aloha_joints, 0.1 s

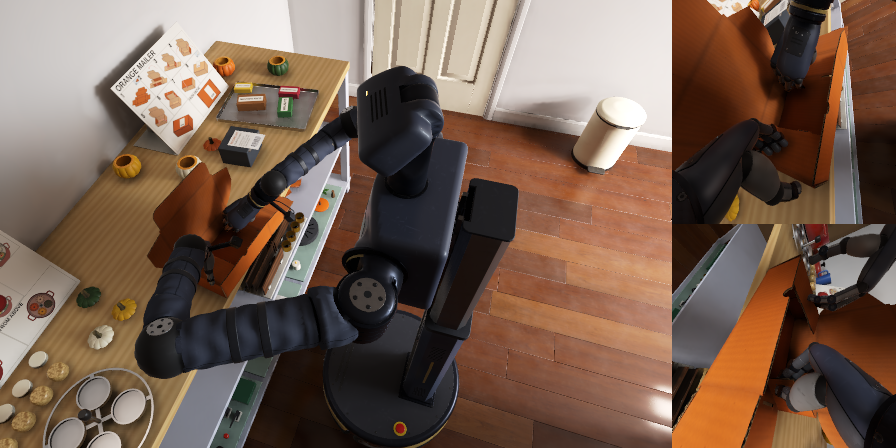R joints 49 40 -76 105 26 -46 -1, 554 -99 881, 49 -21 -85, 40 92 1, 0, tips 15 42 123, 21 55 127, 4 52 123, -12 48 121, -27 48 109. L joints 97 34 -120 101 77 -39 19, 530 97 941, -3 18 -98, -59 79 17, 54, tips 15 -12 125, 21 -82 126, 4 -81 125, -12 -82 122, -28 -84 110. Torso joints 758. Base. Camera -7 539 1951, 20 -55 -81, -95 -30 -3
[1.701, 0.597, -2.088, 1.760, 1.344, -0.672, 0.328, 0.57, 0.015, -0.012, 0.125, 0.021, -0.082, 0.126, 0.004, -0.081, 0.125, -0.012, -0.082, 0.122, -0.028, -0.084, 0.110, 0.861, 0.704, -1.324, 1.834, 0.451, -0.808, -0.011, 0.00, 0.015, 0.042, 0.123, 0.021, 0.055, 0.127, 0.004, 0.052, 0.123, -0.012, 0.048, 0.121, -0.027, 0.048, 0.109, 0.758, 0.000, 0.000, 0.000]

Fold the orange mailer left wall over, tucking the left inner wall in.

[1.669, 0.591, -2.054, 1.658, 1.588, -0.663, -0.117, 0.60, 0.015, -0.012, 0.125, 0.021, -0.084, 0.126, 0.004, -0.084, 0.126, -0.012, -0.083, 0.122, -0.027, -0.084, 0.110, 0.856, 0.698, -1.336, 1.806, 0.465, -0.793, -0.020, 0.00, 0.021, 0.080, 0.101, 0.019, 0.028, 0.113, 0.005, 0.043, 0.119, -0.012, 0.044, 0.119, -0.027, 0.048, 0.109, 0.758, 0.000, 0.000, 0.000]
